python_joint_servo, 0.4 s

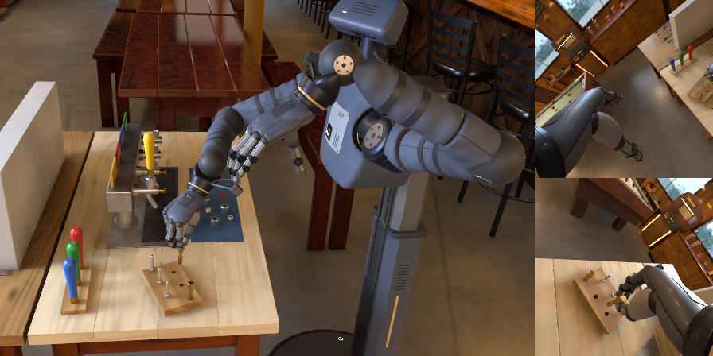R joints 61 16 -80 96 35 -64 38, 529 77 133, 9 -3 -100, 74 67 4, 7, tips 15 35 124, 24 56 125, 6 59 125, -10 40 59, -21 39 53. L joints 27 111 6 107 109 -80 18, 403 442 528, 0 0 -100, -100 0 0, 96, tips 15 12 123, 21 -106 124, 4 -106 125, -13 -107 122, -28 -104 102. Torso joints 769. Base. Camera 609 1285 969, -21 -86 -47, -98 20 6
right.servo_j([1.064, 0.277, -1.399, 1.672, 0.607, -1.121, 0.671])
right.gripper.move(0.007)
right.move_thumb(0.015, 0.035, 0.124)
right.move_index(0.024, 0.056, 0.125)
right.move_middle(0.006, 0.059, 0.125)
right.move_ring(-0.010, 0.040, 0.059)
right.move_little(-0.021, 0.039, 0.053)
left.servo_j([0.478, 1.936, 0.103, 1.866, 1.897, -1.399, 0.317])
left.gripper.move(0.096)
left.move_thumb(0.015, 0.012, 0.123)
left.move_index(0.021, -0.106, 0.124)
left.move_middle(0.004, -0.106, 0.125)
left.move_ring(-0.013, -0.107, 0.122)
left.move_little(-0.028, -0.104, 0.102)
torso.move(0.769)
base.move(0.000, 0.000, 0.000)

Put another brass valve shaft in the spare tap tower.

right.servo_j([1.034, 0.566, -1.486, 1.991, 0.318, -1.089, 0.659])
right.gripper.move(0.000)
right.move_thumb(0.017, 0.049, 0.119)
right.move_index(0.022, 0.049, 0.123)
right.move_middle(0.006, 0.052, 0.122)
right.move_ring(-0.010, 0.042, 0.057)
right.move_little(-0.021, 0.040, 0.052)
left.servo_j([0.480, 1.935, 0.101, 1.866, 1.896, -1.400, 0.317])
